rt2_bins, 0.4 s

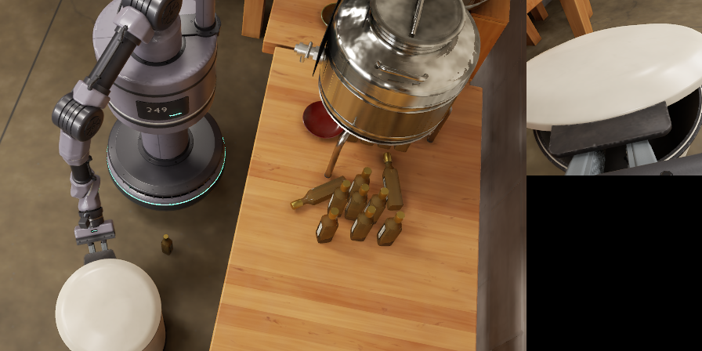R 497 -228 407, 78 7 -62, 9 -100 0, 20. Camera 1177 -17 2298, -44 15 -89, 16 98 9

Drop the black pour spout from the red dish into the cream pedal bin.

0 91 125 104 125 162 127 208
